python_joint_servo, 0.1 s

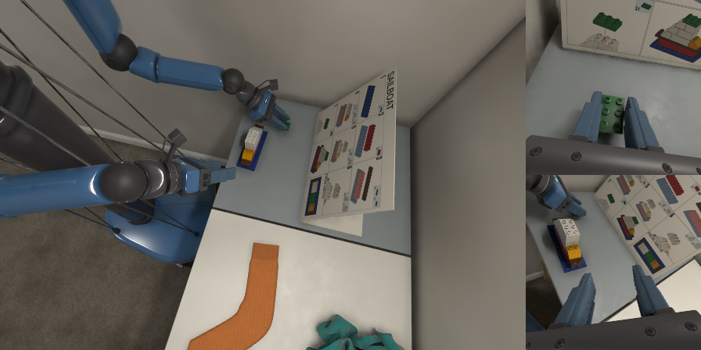R joints 0 -44 141 26 -46 111, 344 -148 951, 77 31 -56, 61 -61 51, 50. L joints -11 -6 91 15 -33 162, 550 89 796, 74 -29 -60, -37 -93 0, 31. Torso joints 695. Base. Camera 387 -413 1512, 9 40 -91, 99 -11 5
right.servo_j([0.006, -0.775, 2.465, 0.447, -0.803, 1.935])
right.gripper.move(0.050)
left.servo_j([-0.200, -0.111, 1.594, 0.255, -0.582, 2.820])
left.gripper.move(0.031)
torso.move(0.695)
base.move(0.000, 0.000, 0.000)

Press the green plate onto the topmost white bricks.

left.servo_j([-0.141, -0.128, 1.717, 0.475, -0.766, 2.530])
left.gripper.move(0.000)
